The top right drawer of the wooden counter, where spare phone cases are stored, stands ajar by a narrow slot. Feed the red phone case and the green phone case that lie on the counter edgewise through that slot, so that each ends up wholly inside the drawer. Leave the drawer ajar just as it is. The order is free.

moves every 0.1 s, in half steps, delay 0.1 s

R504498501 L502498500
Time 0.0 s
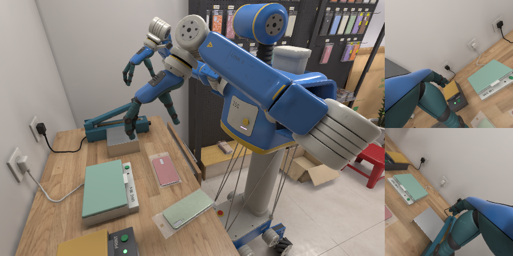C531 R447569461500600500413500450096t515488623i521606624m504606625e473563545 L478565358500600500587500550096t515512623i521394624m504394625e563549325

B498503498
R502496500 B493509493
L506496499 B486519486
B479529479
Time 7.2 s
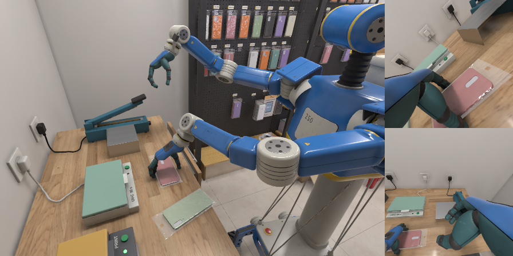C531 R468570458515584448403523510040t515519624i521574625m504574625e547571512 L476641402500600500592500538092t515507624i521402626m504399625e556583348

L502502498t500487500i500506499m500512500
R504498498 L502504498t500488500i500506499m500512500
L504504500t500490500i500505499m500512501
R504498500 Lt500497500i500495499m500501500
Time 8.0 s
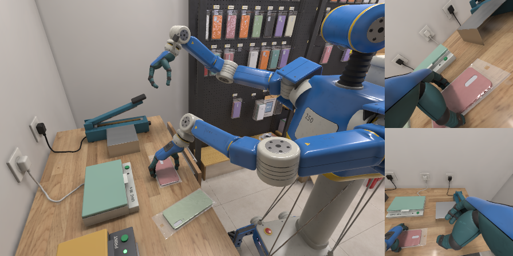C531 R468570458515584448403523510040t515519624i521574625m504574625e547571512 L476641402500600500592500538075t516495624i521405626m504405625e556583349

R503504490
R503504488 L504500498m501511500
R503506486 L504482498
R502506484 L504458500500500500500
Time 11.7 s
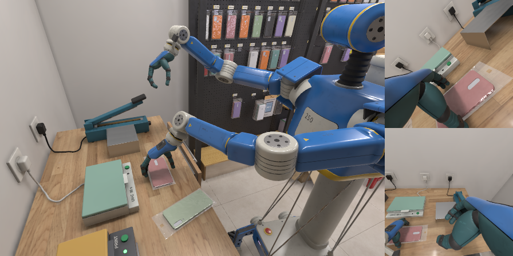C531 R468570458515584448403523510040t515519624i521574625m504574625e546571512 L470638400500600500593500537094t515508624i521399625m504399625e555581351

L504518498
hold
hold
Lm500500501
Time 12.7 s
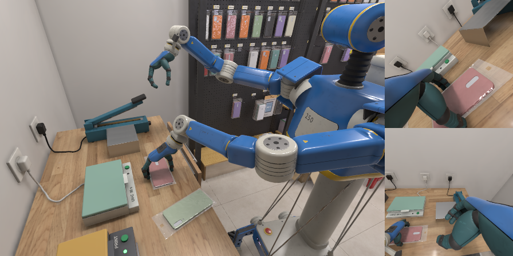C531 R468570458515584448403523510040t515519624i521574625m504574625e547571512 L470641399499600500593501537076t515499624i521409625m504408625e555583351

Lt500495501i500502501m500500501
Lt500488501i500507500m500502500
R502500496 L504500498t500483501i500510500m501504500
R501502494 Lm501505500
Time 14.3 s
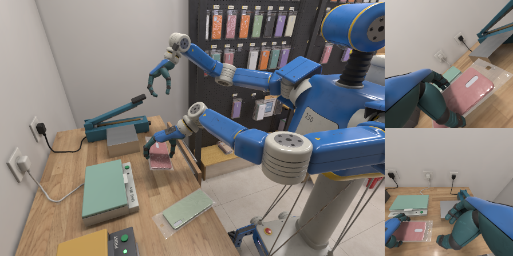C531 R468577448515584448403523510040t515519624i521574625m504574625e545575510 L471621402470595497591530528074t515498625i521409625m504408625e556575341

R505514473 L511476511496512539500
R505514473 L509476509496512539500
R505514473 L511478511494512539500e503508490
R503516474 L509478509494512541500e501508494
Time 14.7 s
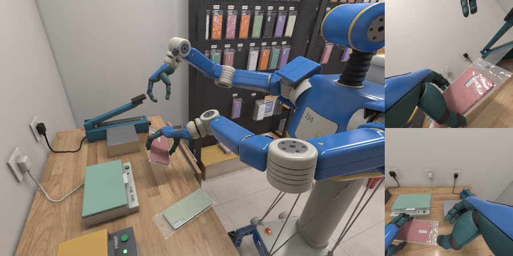C531 R469581443515584448403523510040t515519624i521574625m504574625e545577509 L471616405445584498582554519074t516498625i521409625m504409625e557576337

R503514474 L509476511494512541500
R504512476 L509478509496512539500
R506510477 L509478509496512539500
R504510481 L509478509496510539500
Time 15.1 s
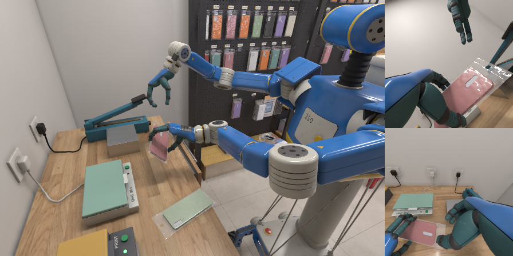C531 R469585438515584448403523510040t515519624i521574625m504574625e543579507 L472611407422563501563577509074t516498625i521409625m504409625e558579334

R504508483 L509478511494512539500e500514504
R503506486 L507478511494512541500e499510508
R503504488 L507478509494512539500t499484500
R503504490 L507480507496510537500
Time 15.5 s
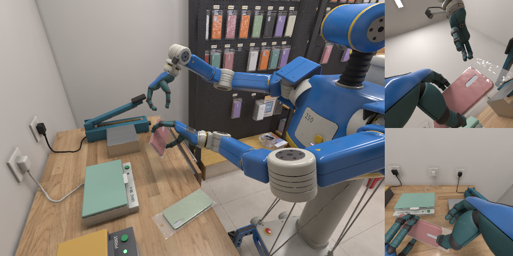C531 R469587435515584448403523510040t515519624i521574625m504574625e543580506 L473607410410543505543590502074t516498625i521409625m504409625e558581335

R503502492 L505482506497510532500
R503502492 L504488504498508524500
L504492502497504514500
L504494500499502506500
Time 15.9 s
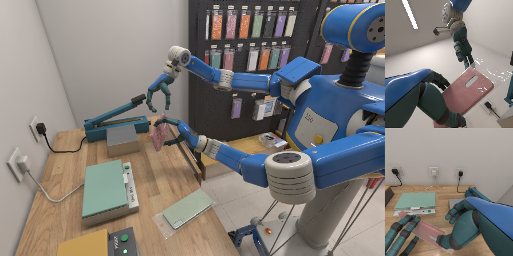C531 R469588434515584448403523510040t515519624i521574625m504574625e543580505 L473604411403524510523597498074t515498625i521409625m504409625e558584336

R504496498 L504494500
hold
hold
R507508493498502500500t500505500i500496500m500496500
R511520487496504500500
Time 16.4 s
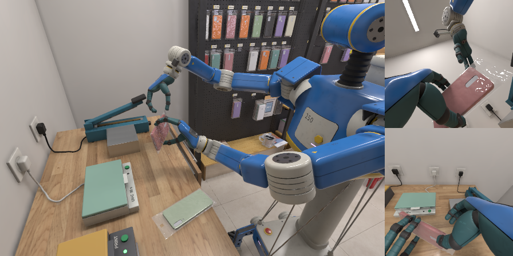C531 R469588434515584448403523510039t515519624i521574625m504574625e543581505 L473603411403523510523597497074t515498625i521409625m504409625e558584336

R512534481t500505500i500496500m500496500e504530500
R512536475498502500500t500504500i500496500m500496500e499532490
R510532475t500504500i500496500m500496500e499526490
R508522481t500504500i500496500m500496500
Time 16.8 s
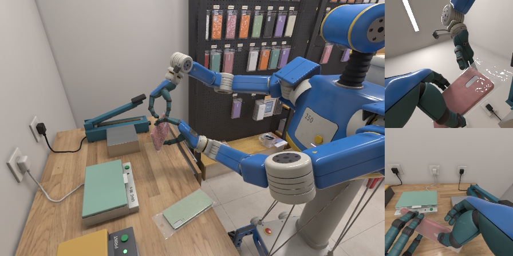C531 R471594431514583446403523511030t515525624i521570625m504569625e543585505 L473603411403523510523597497074t515498625i521409625m504409625e558584336

R505510489t500504500i500496500m500496500
R504502496t500504500i500496500m500496500 Lt501484500i499511501
Rt500504500i500496500m500496500
Rt500504500i500496500m500496500
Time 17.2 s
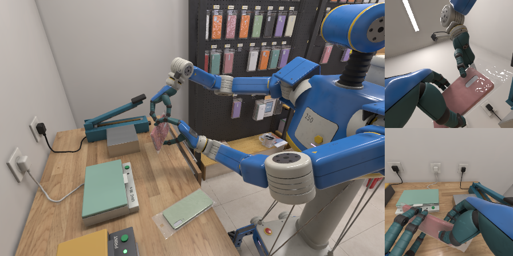C531 R471598428514583446403523512019t515530624i521564625m504564625e543587505 L473603411403523510523597497074t515498625i521409626m504409625e558584336

Rt500504500i500496500m500496500
Rt500504500i500496500m500496500
Rt500504500i500495500m500496500
Rt500504500i500495500m500496500
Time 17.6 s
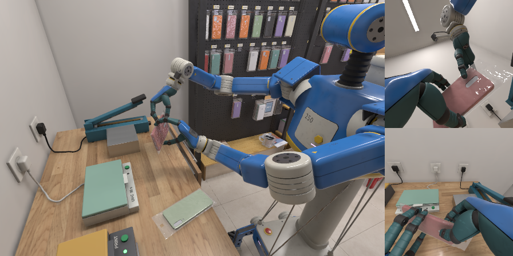C531 R471598428514583446403523512011t516534624i521560625m504559625e543587505 L473603411403523510523597497074t515498625i521409626m504409625e558584336

Rt499500500i500495500m500501500
Rt500504498i500498499m500500499 L508496495t501492500i500505500m500503500
Rt501510497i500496498m500498499 L519492492t500499500i500499500m500499500
Rt501515495i499493497m500496499 L531490487t500502500i500498500m500498500e503490486
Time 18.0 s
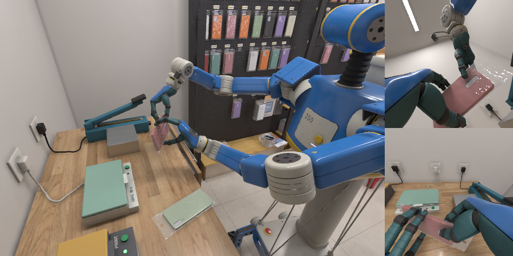C531 R471598428514583446403523512009t515534625i521557626m504558625e543587505 L473603411403523510523597497075t516499625i521409626m504409625e558584336

Ri499493497 L539488484500500498500t499504500i500496500m500496500
R505496506502498502500m500494498 L538492476497504492500t499508500i500492500m500491500
R508494515507494505500i500492497 L533502467490510483500
R511494529511490509500 L528510455485514475500t500504500m500495500
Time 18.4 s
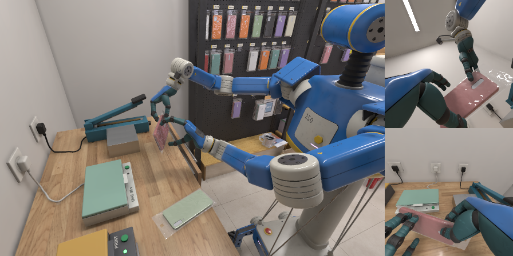C531 R471598429514584447403523511006t515536624i521557625m504558625e544587505 L480602409404525511525597497084t515503624i521404626m504404625e560581330

R516494543515484513500 L521514452485516471500e530448435
R520494556518480516500 L517514452485516469500e534440438
R521494564522478518500 L513516452483518468500e535440446
R521496568522478518500 L513516452483518468500e537444450
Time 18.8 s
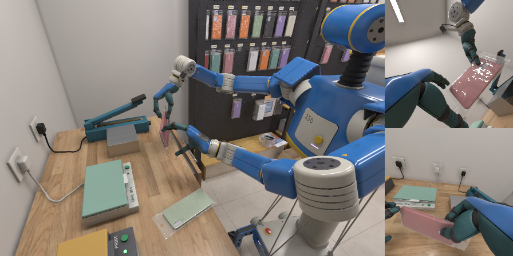C531 R474597439511590458401512502006t515536624i521557625m504558625e549585514 L484606399413547517544588482093t515507624i521400626m504399625e568569314

R523498566522478518500 L513518450483518468500e540446454
R523502566522478518500 L513518450483518470500e537446464
R523506566522476520500 L513520450483518470500
R521508566522476520500 L511516453483518468500
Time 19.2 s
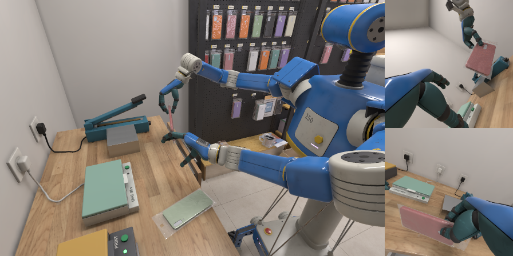C531 R477598451505596472401502489006t515536624i521557625m504558625e555584522 L487611390426564520557575467093t515507624i521400626m504399625e574560308

R523514566522478518500 L511518453483518468500
R522516562522478516500 L511518453483518468500
R520518558520480516500 L511520453483518468500
R517514549516482515500 L512518455483518468500
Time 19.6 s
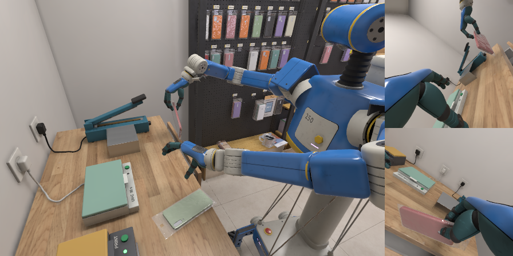C531 R481602467494599489405491471006t515536624i521557625m504558625e568581534 L490617380448583519567554449093t515507624i521400626m504399625e581548304

R514512535511488511500 L512520455483516470500
R508506521507492505500 L512520455483516470500
R505502508504498502500 L511522453483518468500
L509520453483518468500
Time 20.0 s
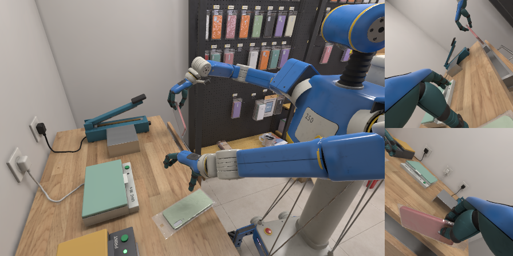C531 R483604474488599495408487463006t515536624i521557625m504558625e573579537 L492621372466593514570535437093t515507624i521400626m504399625e581541307

L512520455483518468500
L512524457483516470500e477494530
L512530459483516472500e473508527
Rm501494497 L509536467488512477500
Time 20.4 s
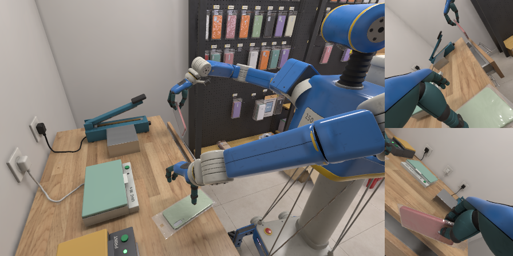C531 R483604474488599496408487463006t515536624i521557625m504558625e573579537 L495627361492600505565509425093t515507624i521400626m504399625e577537314

L506538481493506487500
L503530494
L504514500
hold
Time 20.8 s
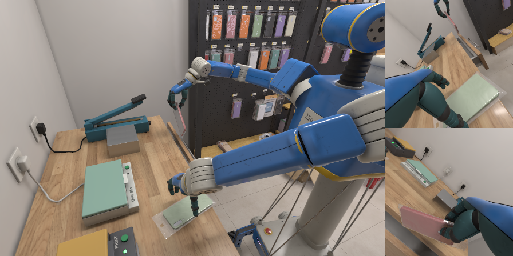C531 R483605474488599496408488463006t516536624i522557625m505557625e573579537 L496634358500600500563500422093t515507624i521400626m504399625e574540316

hold
L502496498
hold
hold
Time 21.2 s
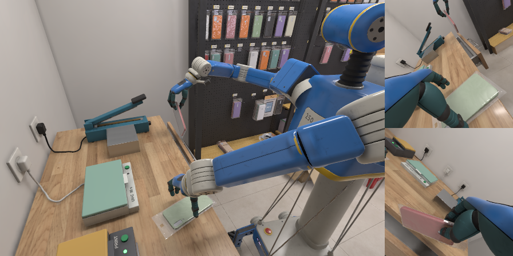C531 R483604474488599496408488463006t516536624i522557625m505557625e573579537 L496634358500600500563500422093t515507624i521400626m504399625e574540316

R502496500
R502496502 L502498500
hold
hold
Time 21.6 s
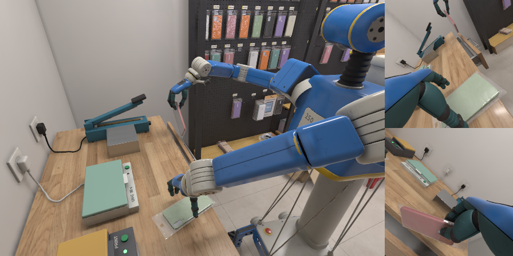C531 R483604474488599496408488463006t516536624i522557625m505557625e574579537 L496634358500600500563500422093t515507624i521400626m504399625e574540316

hold
R506514499498500504500
R512536501495500511500
R519560504492502517500
R521572506490502521500e553534523
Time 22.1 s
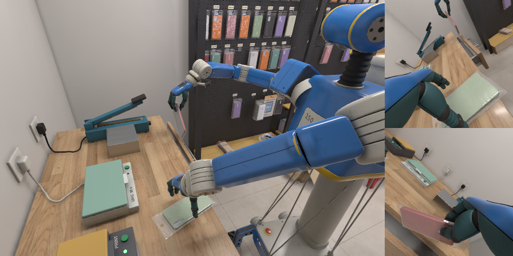C531 R483608474485599494408484463006t516536624i522557625m505557625e576580538 L496634358500600500563500422093t515507624i521400626m504399625e574540316

R521576506490502521500
R516574502492500521500
R512572501492500521500
R508570499492500519500t502512496 L502500498
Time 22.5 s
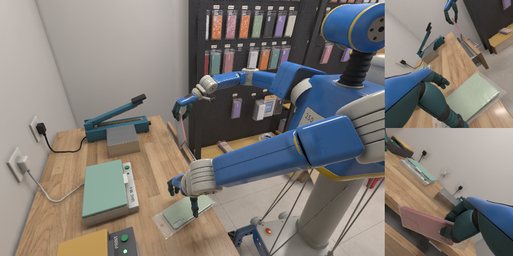C531 R486625475469594488412467466006t516536624i522557625m505557625e588590543 L496634358500600500563500422093t515507624i521400626m504399625e574540316

R502566498494500517500 L502510496500502500500
R498562496494500517500 L502522496
R493558495495500515500 L504528496
R493550495495500513500 L504528496
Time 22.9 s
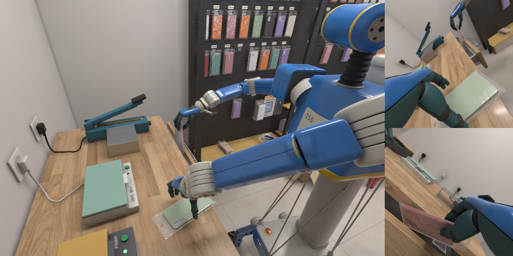C531 R486639475458589483417455468006t517536624i522557625m505557625e594605540 L496637358500600500562500422093t515507624i521400626m504399625e573543316

R493542495495500511500 L504524498
R496532496497500508500 L502518498
R498516496499500506500 L502508500
hold
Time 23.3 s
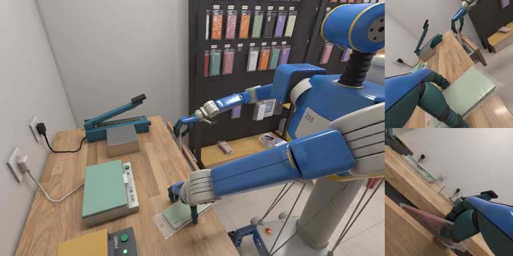C531 R484646474453586480420449469006t517536624i522557625m505557625e595612537 L496641358500600500562500422093t515507624i521400626m504400625e572545315

R500500498 L502506498500502498500
Lm501499501
hold
hold
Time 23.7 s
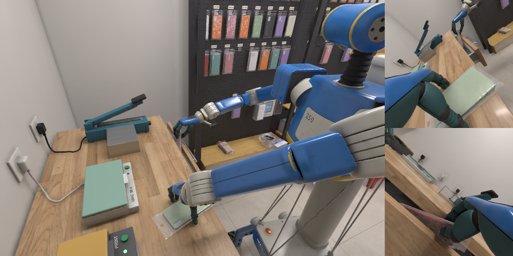C531 R484647474452585480420448469006t517536624i522557625m505557625e596614536 L496641357499600501562501421093t515507624i521400626m504400625e572546315

Rt500506498i499496499m500497499 L504502500t500489500i500511500m500512500
R500494500t501500500i500499500m500499500 L504500500
R502494500t500498500i500502500m500502500 Lt500490499i500509499
R504492500t500496500i500504500m500505500 Lt500497500i500499500m500501500
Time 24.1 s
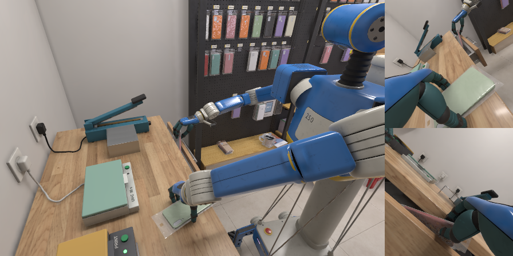C531 R484647474452585480420448469008t517534625i521558626m505557625e596614537 L496641358499600501561501421076t515500624i521409626m504408625e572545315

R506488499502500496500t499490500i500511500m500512500 Lt500496501i500501500
R508480499503500494500t499484500i500516500m500516500 Lt500490502i500506501m500502500
R510472501505500489500t499488500i500513500m500512500 Lt500486501i500510500m500504500
R512464503507500485500 Li500509501m500505500
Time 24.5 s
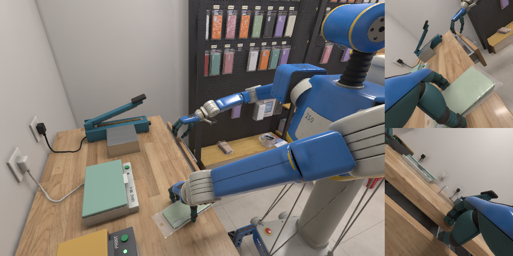C531 R485644475456588482418452468036t516521625i521572625m505572625e595609539 L496641358500600500561500421076t515499625i521409626m504408625e572545315

R513456505508498481500 Lt500485500i500510500m500506500
R515448505508498479500e476424519 L502498498m500506500
R512442499506500477500e471426511 L502480498
R507440493504504476500 L502456498
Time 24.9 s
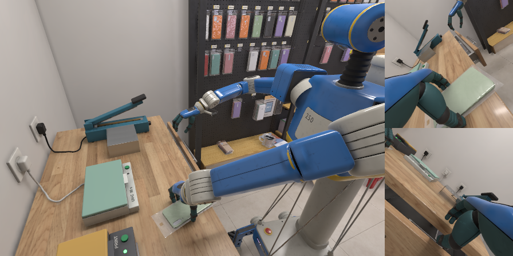C531 R488636476468594486413465466040t515519624i521575625m505574625e590594542 L496640357500600500561500421074t515498625i521409626m504409625e572545315

R499436486500506478500 L499426506503496506500
R490438479494508479500 L498412516507492513500
R481442474490512481500 L493426531512488521500
R477446470488514483500 L488450541517484526500
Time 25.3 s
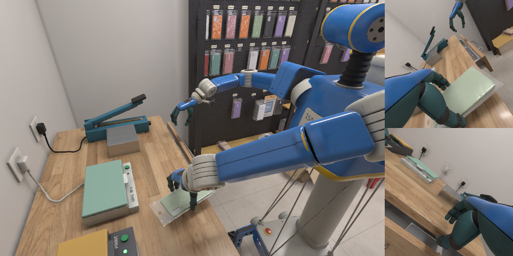C531 R486624472482597484406478472040t515519624i521575625m505574625e582587540 L495625361492600504565509424074t515498625i521410626m504409625e578536314

R473450469486514483500 L486472546517484530500
R471450469486512483500 L485476546517482532500
R473448467486512483500 L487480546519482532500
R477448468488514485500 L487478546519482532500
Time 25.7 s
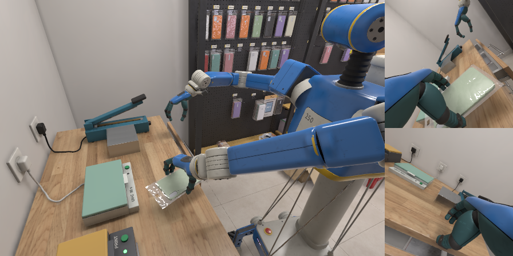C531 R481615467491597477403487481040t515519624i521575625m505574625e574588536 L491621370472595513569529434074t515498625i521410626m504409625e580538310

R475448468488514485500 L486478546517482532500
R475448468486514485500 L485476546517482532500
R475450468486514483500 L485478548519482532500
R475450468486512483500 L485480548520482534500e478566500
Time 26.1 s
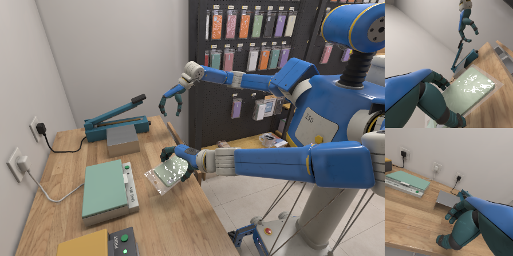C531 R475604459501595468400498493040t515519624i521575625m505574625e561586527 L486616381448583519567554449074t515498625i521410626m504409625e578551305

R475450468488512485500 L487480548520482534500t502485500e473562511
R475450470488514485500 L487478550517482532500e470566517
R475448470486514485500 L485478550517482532500e466568525
R477450468486514485500 L485478548517482532500e465566534
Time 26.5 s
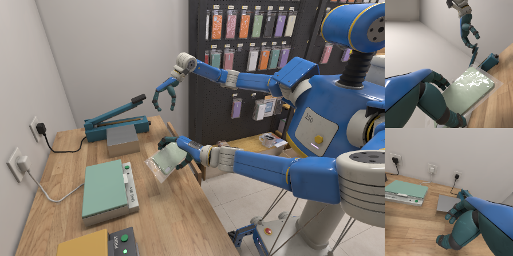C531 R471596454507592460400508500040t515519624i521575625m505574625e554584521 L482612390430569521560571463074t516499625i521410626m504409625e574560307

R478452464486514483500 L485482550519482532500e461564548
R480454458488514485500 L483480552520482534500
R491470449491510487500 L483480550518482534500
R502484441493508491500 L483480548517482532500
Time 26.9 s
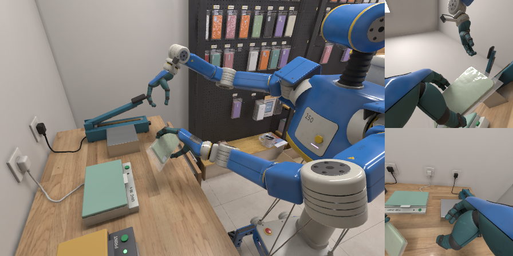C531 R466587446513586451402519508040t515519624i521575625m505574625e546580511 L478608400414548519545587480074t516499625i521410626m504409625e567573316

R513498446 L485480548517484530500e471554569
R515506454498502498500 L486482546515484529500t499485501i499509501e473548575
R515508468 L489484535512488523500e482536560
R510504479 L494490523508492515500e488526543
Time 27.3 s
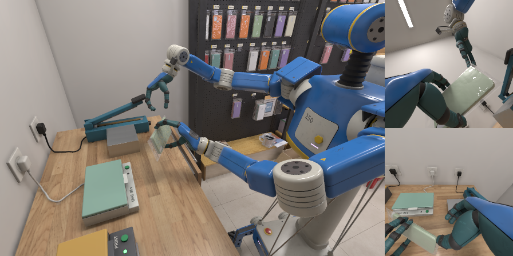C531 R468588435515584448403523510040t515519624i521575625m505574625e543580505 L473604410404527512526596496075t516499625i521409626m504409625e560586332

R507502489 L499494510505496508500
R505498493
L504496498500500502500
hold
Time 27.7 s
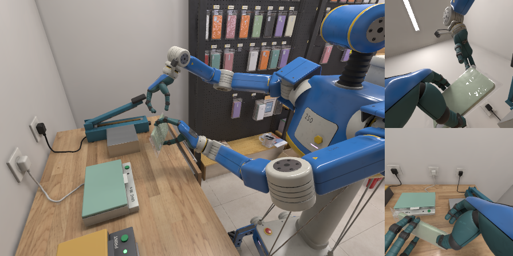C531 R469588434515584448403523510040t515519624i521575625m505574625e543580505 L473603411403523511523597498075t515499625i521410626m504409625e559588335

hold
R505508491t500506500i500495500m499496500
R509520485 L502496498
R510532477i500495500m500496500
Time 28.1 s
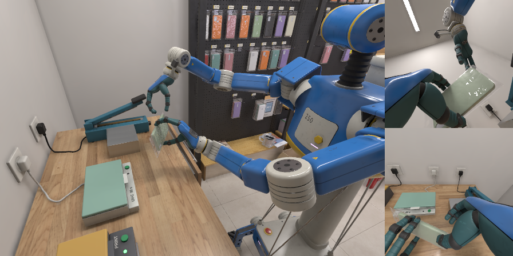C531 R469590433515584448403523510034t516523624i521571626m504571625e543581505 L473603411403523511522597498075t515499625i521410626m504409625e559588335

R511534473498498500500t500505500i500495500m500496500
R512532475t500504500i500495500m500496500
R508524483t499504500i500494500m500496500
R505510491t499504500i500494500m500496500
